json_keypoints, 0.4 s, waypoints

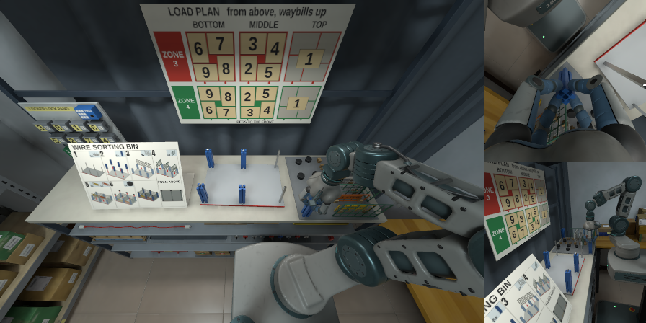R 308 -101 979, 0 0 -100, 100 5 0, 21, tips 0 -19 158, 20 0 158, 0 21 158, -20 0 158. Base. Camera 17 165 1552, 65 2 -76, 2 -100 0
{"arm": {"points": [308.6, -100.7, 1098.8, 287.6, -102.1, 978.9, 328.9, -100.2, 978.8], "thumb": [0.0, -19.3, 157.7], "index": [20.5, 0.0, 157.8], "middle": [0.0, 21.0, 157.6], "ring": [-19.9, 0.0, 157.9]}, "base": [0.0, 0.0, 0.000]}

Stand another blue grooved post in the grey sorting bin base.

{"arm": {"points": [312.1, -97.9, 1139.9, 299.9, -98.8, 1019.9, 324.5, -97.3, 1020.0], "thumb": [0.0, -7.1, 151.3], "index": [0.5, 0.0, 146.8], "middle": [0.0, 1.0, 146.6], "ring": [-1.0, 0.0, 146.9]}}
